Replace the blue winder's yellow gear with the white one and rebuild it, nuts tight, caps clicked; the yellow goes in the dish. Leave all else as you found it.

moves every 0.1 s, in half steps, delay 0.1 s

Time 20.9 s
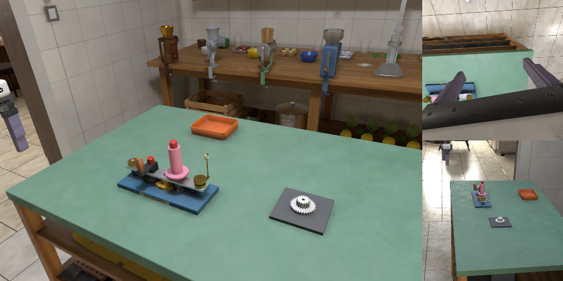C529 R393569378500600500406501535110e307536363

hold
B504498500
B513492500
B526484500
B539477500
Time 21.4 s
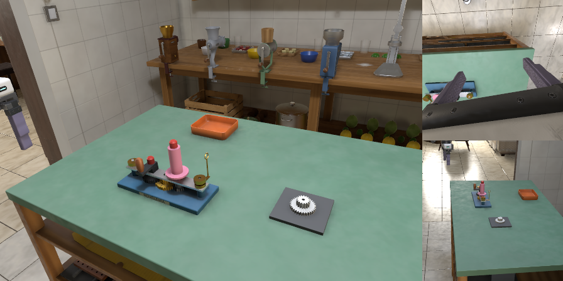C529 R397569382501600500406501535110e311536367

B547472499
B551470499
B551470500
B547473500
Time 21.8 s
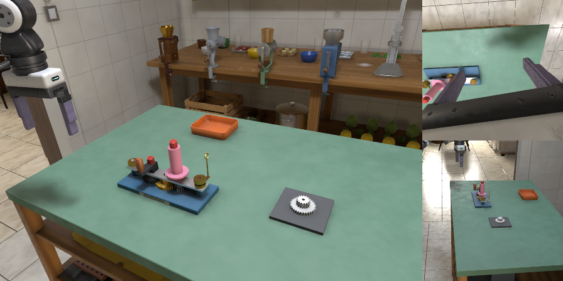C529 R417569397501600500406501535110e330536382

B539477500
B527484500
B514492500
hold
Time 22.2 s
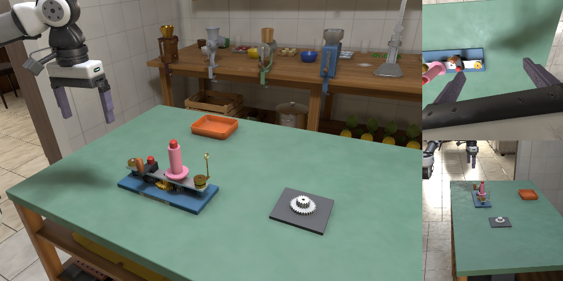C529 R428569407500600500406500535110e342536391

hold
hold
hold
hold
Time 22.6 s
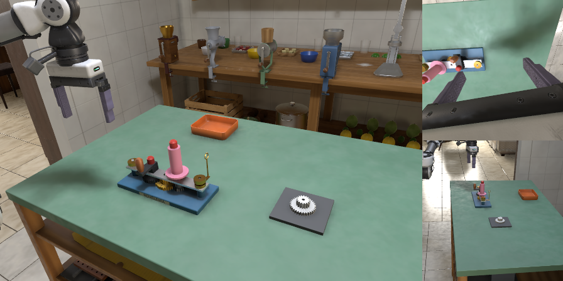C529 R428569406500600500406501535110e341536391

hold
R516488497500502500460
R538478493500504500460
R564478489500506500460
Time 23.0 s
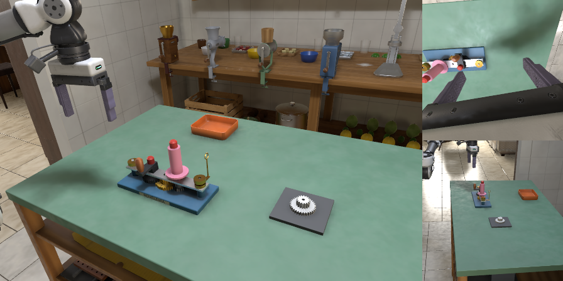C529 R431567406501600500407501537110e345534393

R583486484500508500500
R593490483500510500460e584478547
R595492482500510500460e592492553
R597494481500508500470e595496548
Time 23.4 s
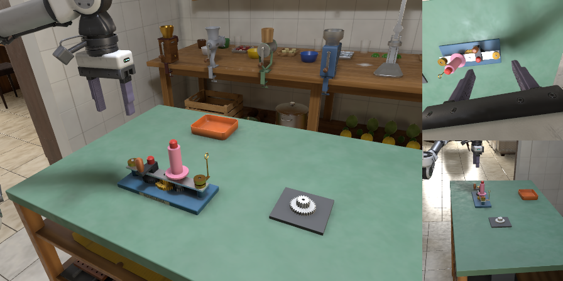C529 R450564402500600499409500542056e362529402

R595494482501508497500e601508548
R595494482501510497500e598506538
R589498482500510500500e591496524
R569508487500506500500
